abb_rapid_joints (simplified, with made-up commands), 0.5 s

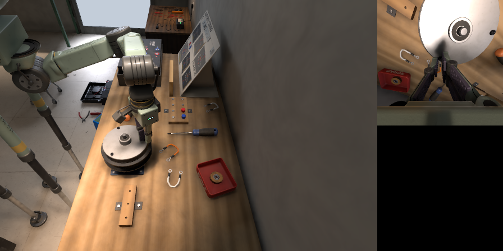R joints -9 106 76 91 73 103 70, 630 -327 118, 0 0 -100, -41 91 0, 8. Torso joints 595. Camera 649 -766 636, 18 66 -73, 98 -19 7
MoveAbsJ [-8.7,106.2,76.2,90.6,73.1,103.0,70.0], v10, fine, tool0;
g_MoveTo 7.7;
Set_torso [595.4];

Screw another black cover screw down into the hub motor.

MoveAbsJ [-7.6,105.2,75.5,90.3,74.4,103.6,137.6], v20, fine, tool0;
g_MoveTo 5.2;
